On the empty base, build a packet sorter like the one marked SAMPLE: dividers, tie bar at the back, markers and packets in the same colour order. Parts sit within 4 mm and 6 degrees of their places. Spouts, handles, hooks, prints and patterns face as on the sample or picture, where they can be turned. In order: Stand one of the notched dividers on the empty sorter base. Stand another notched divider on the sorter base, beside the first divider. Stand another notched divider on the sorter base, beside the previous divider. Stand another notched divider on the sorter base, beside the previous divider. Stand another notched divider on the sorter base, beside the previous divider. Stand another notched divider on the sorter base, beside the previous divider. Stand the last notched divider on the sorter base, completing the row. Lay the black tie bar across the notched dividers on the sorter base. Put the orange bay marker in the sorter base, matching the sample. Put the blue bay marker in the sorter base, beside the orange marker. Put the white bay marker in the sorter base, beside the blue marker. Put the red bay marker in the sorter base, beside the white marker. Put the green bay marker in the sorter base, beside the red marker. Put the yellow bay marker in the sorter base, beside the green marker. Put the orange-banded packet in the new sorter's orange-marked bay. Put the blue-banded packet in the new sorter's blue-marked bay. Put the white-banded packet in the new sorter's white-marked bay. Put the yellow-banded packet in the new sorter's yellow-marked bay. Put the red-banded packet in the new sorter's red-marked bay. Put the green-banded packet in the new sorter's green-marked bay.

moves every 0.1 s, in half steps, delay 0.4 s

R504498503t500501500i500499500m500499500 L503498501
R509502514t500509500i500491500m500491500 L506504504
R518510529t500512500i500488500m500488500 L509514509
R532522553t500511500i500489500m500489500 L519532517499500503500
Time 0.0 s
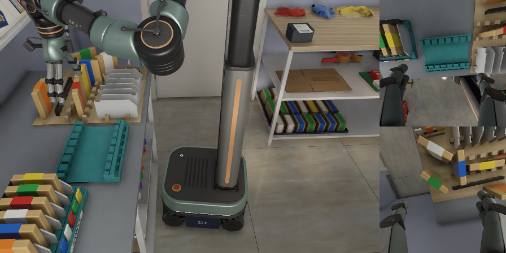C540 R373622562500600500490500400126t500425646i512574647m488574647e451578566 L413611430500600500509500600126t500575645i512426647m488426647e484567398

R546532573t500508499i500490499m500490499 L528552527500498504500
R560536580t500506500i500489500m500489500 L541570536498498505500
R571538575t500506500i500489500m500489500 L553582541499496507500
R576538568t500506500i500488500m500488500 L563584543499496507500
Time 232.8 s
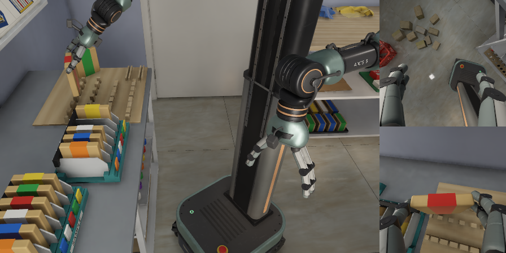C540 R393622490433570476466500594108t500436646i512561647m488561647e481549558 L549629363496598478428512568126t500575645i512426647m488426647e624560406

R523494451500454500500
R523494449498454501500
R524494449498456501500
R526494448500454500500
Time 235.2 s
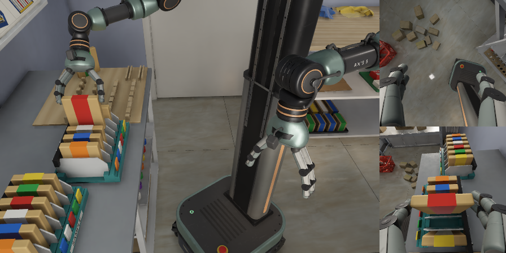C540 R414630441504571429400501495108t500436646i512561647m488561647e478576523 L549629363496598478428512568126t500575645i512426647m488426647e624560406

R507550501
R503558501
R500556500
R500550500501500502500
R502542499
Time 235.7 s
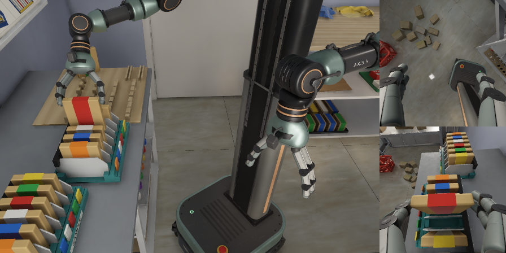C540 R414634441504571429400501495108t500436646i512561647m488561647e479577521 L549629363496598478428512568126t500575645i512426647m488426647e624560406

R501536502
R501532502
R503530501
R502516499
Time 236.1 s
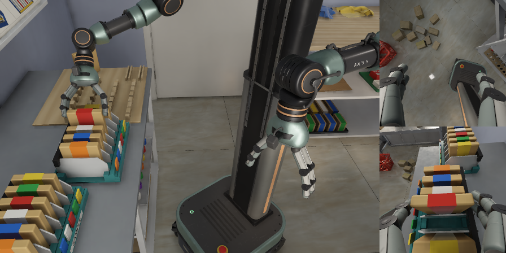C540 R414646441504571429400501495108t500436646i512561647m488561647e479578516 L549629363496598478428512568126t500575645i512426647m488426647e624560406

R500504500
hold
hold
Rt500508501i500492501m500494501
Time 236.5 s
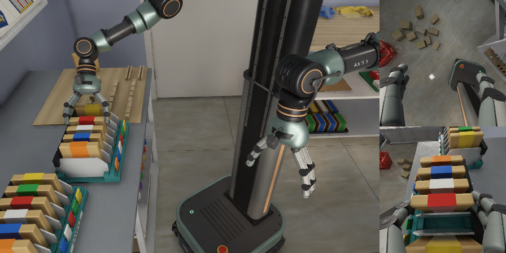C540 R414653441504571429400500495108t500436646i512561647m488561647e478579513 L549629363496598478428512568126t500575645i512426647m488426647e624560406

Rt500503500i500497500m500498500
Rt500499500i500501500m500501500
Rt500498500i500502500m500502500
Rt500497500i500503500m500503500
Rt500497500i500504500m500504500
Rt500494500i500508500m500507500
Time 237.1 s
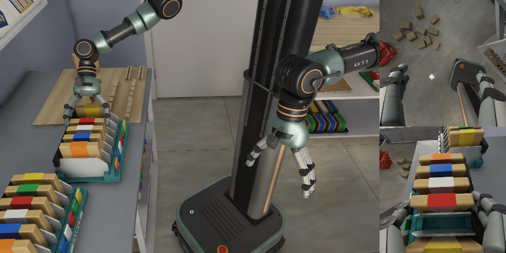C540 R414653441504571430400500495111t500434645i512562646m488562647e478579513 L549630363496598478428512568126t500575645i512426647m488426647e624560406

Rt500496500m500506500
hold
hold
hold
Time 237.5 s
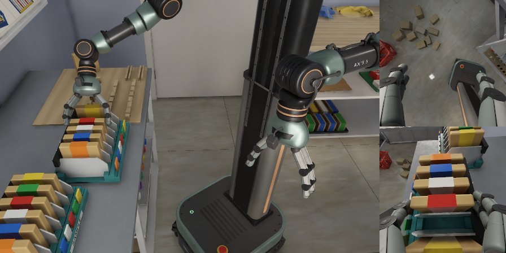C540 R414653441504571430400500495124t500428645i512569646m488569647e478579513 L549629363496598478428512568126t500575645i512426647m488426647e624560406

hold
R503476501
R502456504
R497448512500506500500
R493454528502514499500
R485466558504530500500
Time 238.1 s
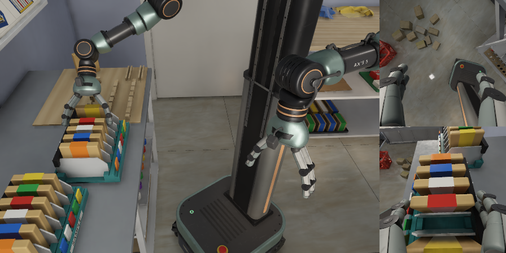C540 R414653441504571430400500495126t500427645i512572646m488571647e478579513 L549630363496598478428512568126t500575645i512426647m488426647e624560406

R480482585504546500500
R475492602504556500500
R475496607505558497500
R472498609507560497500
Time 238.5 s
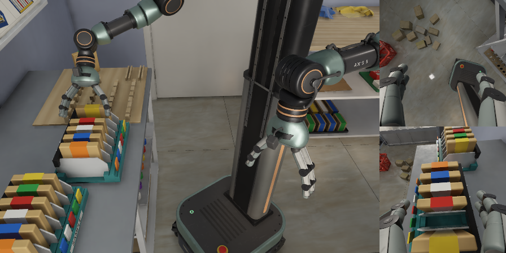C540 R413643445499572430400501502126t500427645i512572646m488571647e481576524 L549630363496598478428512568126t500575645i512426647m488426647e624560406

R470500605505560497500
R472500604505558497500
R472500604505558496500
R471498602505560496500
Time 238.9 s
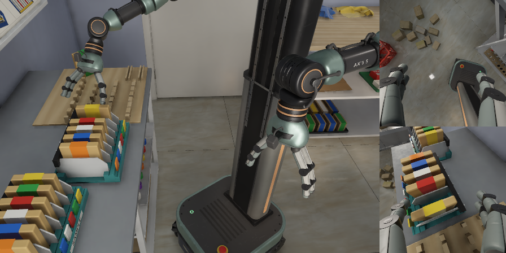C540 R407642466474575439408501540126t500427645i512572646m488571647e485567542 L549629363496598478428512568126t500575645i512426647m488426647e624560406

R472500600505558496500
R471500602504560494500
R468500601504560494500
R466500602504560494500
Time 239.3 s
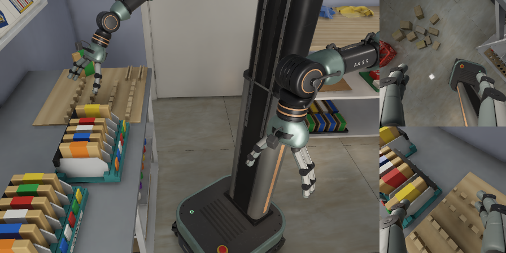C540 R401642488454578457432501573126t500427645i512572646m488571647e485557553 L549629363496598478428512568126t500575645i512426647m488426647e624560406

R466500607503560492500
R470500605501560493500
R468500606501560493500
R468500601499560494500
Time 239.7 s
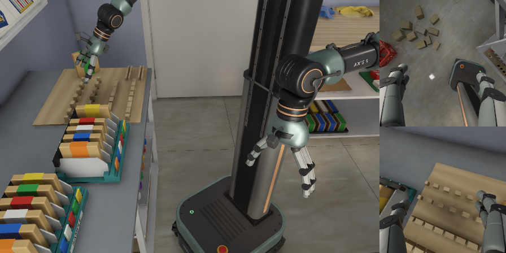C540 R394642510445581481468500595126t500427645i512572646m488571647e482550557 L549629363496598478428512568126t500575645i512426647m488426647e624560406

R466498605498562492500
R466498602499558494500
R466498605499558494500
R468502601499558494500
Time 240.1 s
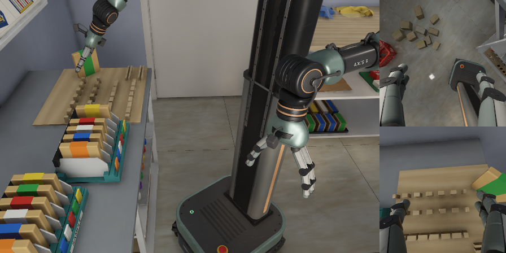C540 R388643532446584505509500600126t500427645i512572646m488571647e476547558 L549629363496598478428512568126t500575645i512426647m488426647e624560406

R470504596497554495500
R478510570498540496500
R486516546499526498500
R496512520499512498500
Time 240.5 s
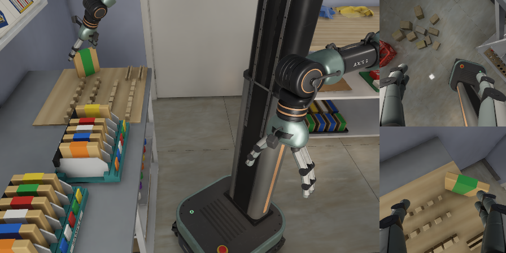C540 R381643554456587524549501587126t500427645i512572646m488571647e470549554 L549629363496598478428512568126t500575645i512426647m488426647e624560406

hold
hold
hold
hold
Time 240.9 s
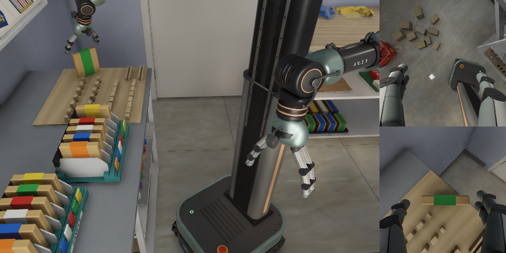C540 R377646568466588532570500572126t500427645i512572646m488571647e465553547 L549629363496598478428512568126t500575645i512426647m488426647e624560406

hold
R501498497
R503498496
hold
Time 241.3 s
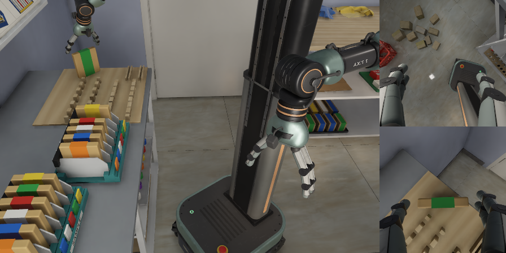C540 R377646568467589532570500571126t500427645i512572646m488571647e464553547 L549629363496598478428512568126t500575645i512426647m488426647e624560406

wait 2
R502512499501502502500
R501528497
R501536497
R501530497
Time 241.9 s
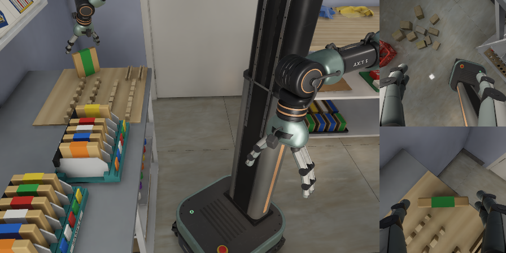C540 R377646568467588533570500571126t500427645i512572646m488571647e465553547 L549629363496598478428512568126t500575645i512426647m488426647e624560406

R502518499500502500500
hold
hold
Rt500505500i500495500m500496500
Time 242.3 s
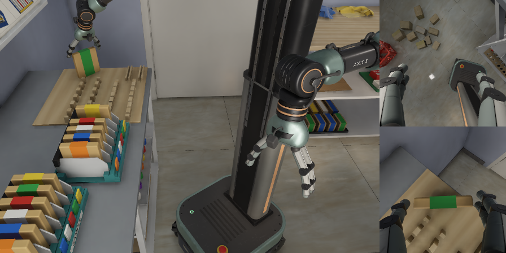C540 R377652568466588533571500571126t500427645i512572646m488571647e463558541 L549629363496598478428512568126t500575645i512426647m488426647e624560406

Rt500506500i500494500m500495500
Ri500494500
Rt500503500i500494500m500496500
Rt500503500i500494500m500496500
Ri500494500m500496500
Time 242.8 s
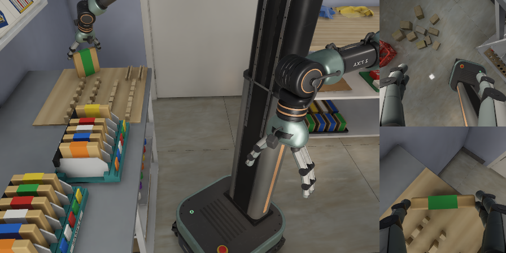C540 R377653568467588533571500570114t500433646i512564646m488565647e463558540 L549629363496598478428512568126t500575645i512426647m488426647e624560406

Rt500498500i500500501m500496499
Rm500500499
Rt500505501i500495501m500499500
Rt500511502i500490501m500495502
Rt500514502i500488501m500491502
Rm500491502
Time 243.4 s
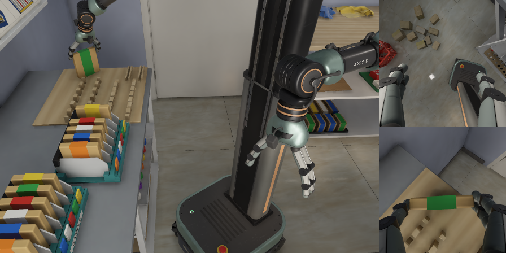C540 R377653568467588533571500570114t500432645i512563647m488562646e463558540 L549629363496598478428512568126t500575645i512426647m488426647e624560406

Rt500512502i500488501m500491501
hold
hold
R502474499
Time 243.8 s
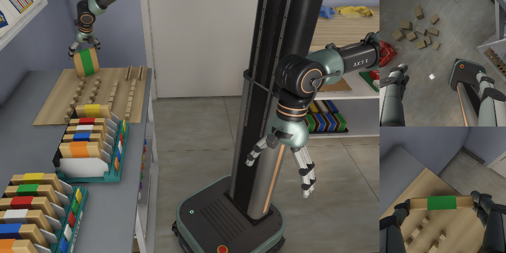C540 R377653568467588533571500570108t500436646i512561647m488561647e463558540 L549629363496598478428512568126t500575645i512426647m488426647e624560406

R501452497
R504438489501492502500
R512444474500484500500
R523450445500468500500
R530458417500452500500
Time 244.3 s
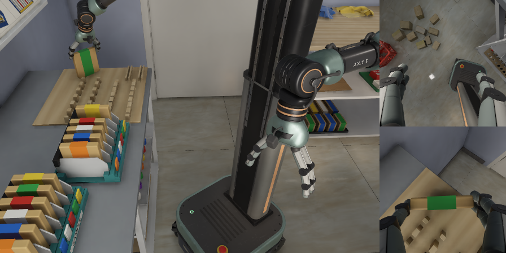C540 R377650568467588533571500570108t500435646i512560647m488560647e464556544 L549629363496598478428512568126t500575645i512426647m488426647e624560406

R535466401500442500500
R536468394499440498500
R534472395499440498500
R534472395500438500500
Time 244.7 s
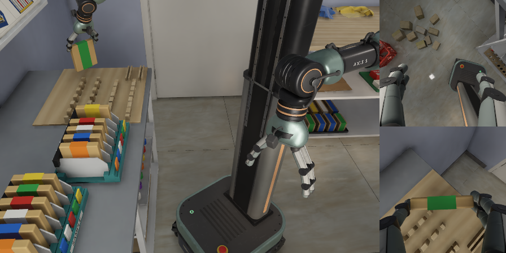C540 R380639558460588526555500584108t500435646i512560647m488561647e469544556 L549629363496597478428512568126t500575645i512426647m488426647e624560406

R535472397500438500500
R535472397499438498500
R534472398499440498500
R533472396500438500500
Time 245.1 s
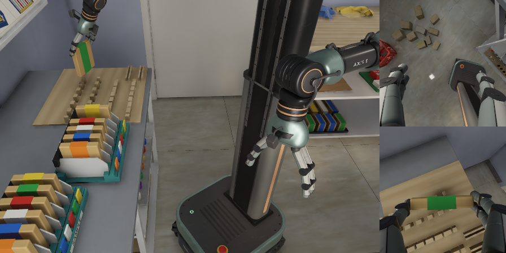C540 R386634539454588510520500598108t500435646i512560647m488561647e468532563 L549629363496598478428512568126t500575645i512426647m488426647e624560406

R534472398500438500500
R532470399499440498500
R534470398499440498500
R532472399500440500500
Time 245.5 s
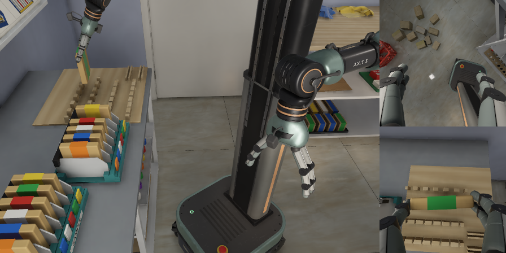C540 R393629517454588489476499597108t500435646i512560647m488561647e463524563 L549629363496598478428512568126t500575645i512426647m488426647e624560406

R532474399500438500500
R533474396500438500500
R534472395498438501500
R532472394498438501500
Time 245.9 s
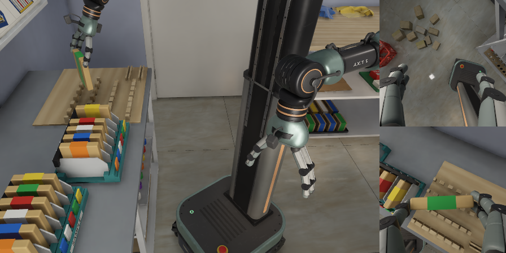C540 R400623495464589471437500578108t500435646i512560647m488561647e465529562 L549629363496598478428512568126t500575645i512426647m488426647e624560406

R531474397500438500500
R530480400500440500500
R527500412500448500500
R521522432500458500500
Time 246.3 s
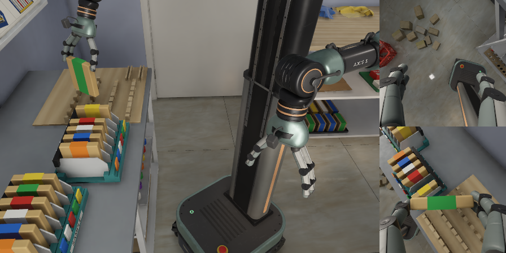C540 R408617471482588457408500539108t500435646i512560647m488560647e471550553 L549629363496597478428512568126t500575645i512426647m488426647e624560406

R515544457500472500500
R510558475500484500500
R506558493
R502546499
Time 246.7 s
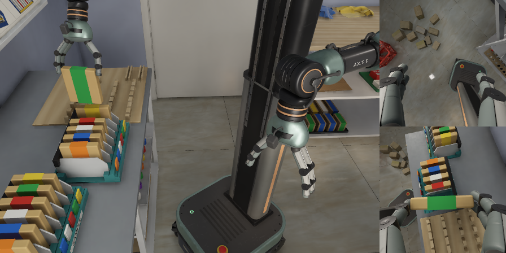C540 R413617453499588453400500503108t500435646i512560647m488561647e474570532 L549630363496598478428512568126t500575645i512426647m488426647e624560406

R501526502
hold
hold
R503498501
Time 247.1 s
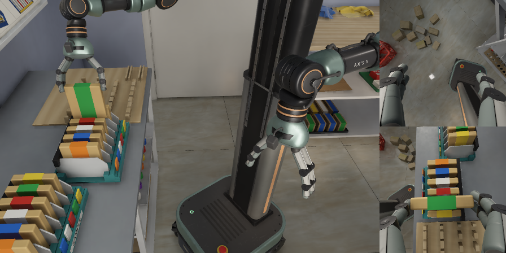C540 R414627449502588453400500496108t500435646i512560647m488560647e477575523 L549630363496598478428512568126t500575645i512426647m488426647e624560406

hold
hold
R501498502i500487502m500493501
hold
hold
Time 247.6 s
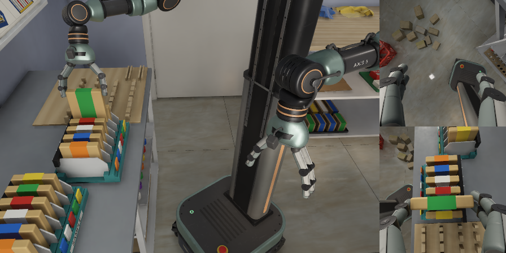C540 R414630449502588453400500496108t500435646i512560647m488560647e478576523 L549630363496598478428512568126t500575645i512426647m488426647e624560406

R501498502
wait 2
R503516501503498501500
R500534500
R500550500
R500556500
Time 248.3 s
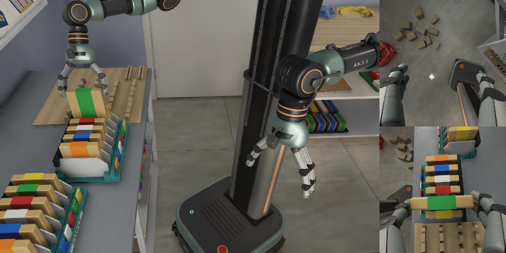C540 R414630450502588453400500496108t500435646i512560647m488561647e478575523 L549629363496598478428512568126t500575645i512426647m488426647e624560406

R503556501
R501548502
R501540502
R500536500
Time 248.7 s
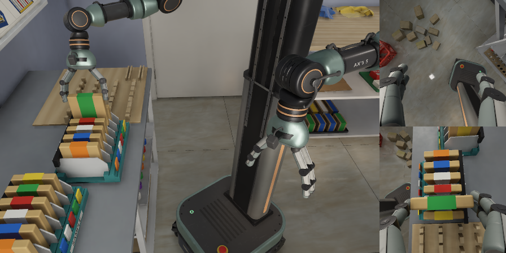C540 R414638450502589454400500495108t500435646i512560647m488561647e479577519 L549629363496598478428512568126t500575645i512426647m488426647e624560406

R502532499
R503528501
R501516502
hold
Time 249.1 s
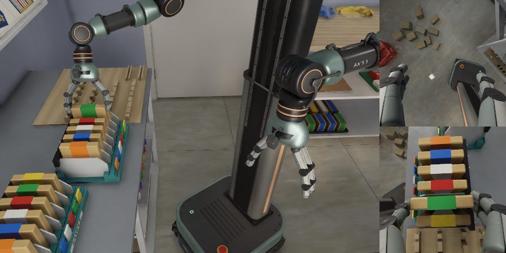C540 R414649450502589454400500495108t500435646i512560647m488561647e480579515 L549629363496598478428512568126t500575645i512426647m488426647e624560406

hold
hold
R503500501t500506501i500494501m500497501
Rt500501500i500500501m500500501
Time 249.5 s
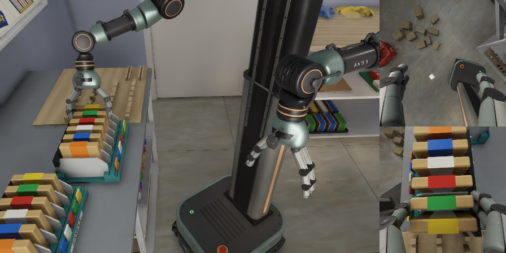C540 R414653450502589454400500495108t500435646i512560647m488561647e480579514 L549630363496598478428512568126t500575645i512426647m488426647e624560406

Rt500499500i500501500m500501500
Rt500497500i500502500m500502500
Rt500496500i500503500m500503500
Rt500493500i500508500m500508500
Rt500495500i500508500
Rm500505500
hold
Rt500501500
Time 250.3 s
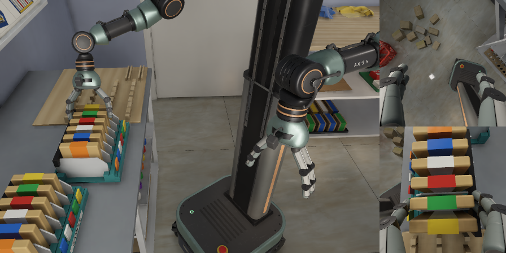C540 R414653450502589454400500495120t500430645i512566647m488567647e480579514 L549630363496598478428512568126t500575645i512426647m488426647e624560406

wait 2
R500478500
R502456499
R505438502
R514430502
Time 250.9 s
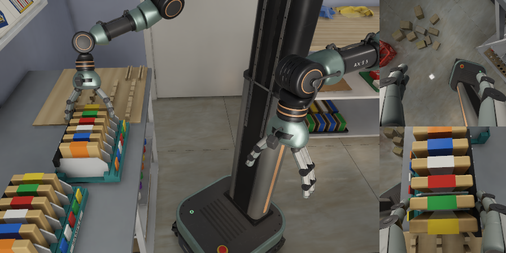C540 R414653450502589454400500495126t500428645i512572647m488572647e480579514 L549630363496598478428512568126t500575645i512426647m488426647e624560406

R534430502
R556438502
R572446503
R574456502
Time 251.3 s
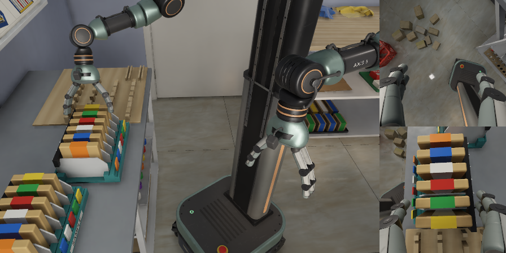C540 R415644450502589454400500495126t500428645i512572647m488572647e480578519 L549630363496598478428512568126t500575645i512426647m488426647e624560406

R563468501
R545476501
R522488500
R509496500
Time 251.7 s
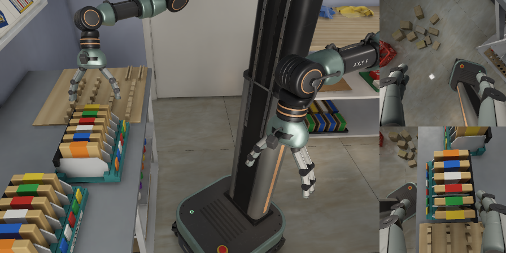C540 R426632450502589454400500496126t500428645i512572647m488572647e488576527 L549630363496598478428512568126t500575645i512426647m488426647e624560406

hold
hold
hold
hold
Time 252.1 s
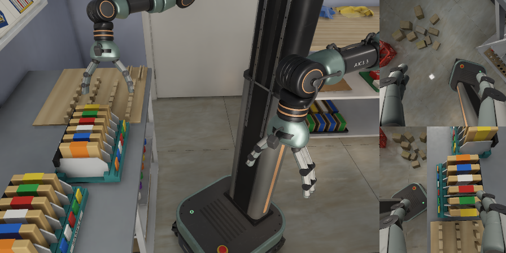C540 R434628451502589454400500496126t500428645i512572647m488572647e492575530 L549629363496598478428512568126t500575645i512426647m488426647e624560406

hold
hold
hold
hold
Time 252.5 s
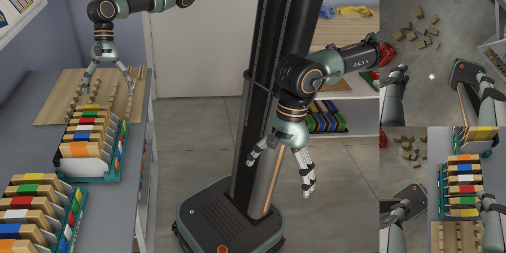C540 R434628450502589454400500495126t500428645i512572647m488572647e492575530 L549629363496598478428512568126t500575645i512426647m488426647e624560406

hold
hold
hold
hold
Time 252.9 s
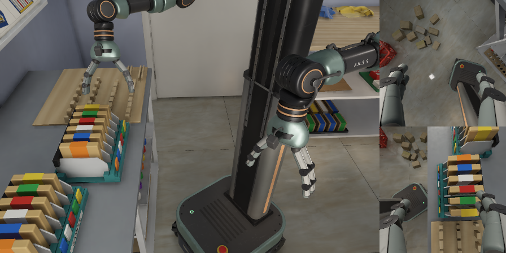C540 R434628450502589454400500495126t500428645i512572647m488572647e492575530 L549629363496598478428512568126t500575645i512426647m488426647e624560406

hold
hold
hold
hold
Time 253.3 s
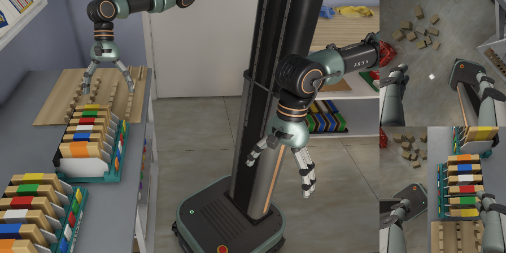C540 R434628450502589454400500495126t500428645i512572647m488572647e492575530 L549629363496598478428512568126t500575645i512426647m488426647e624560406

done
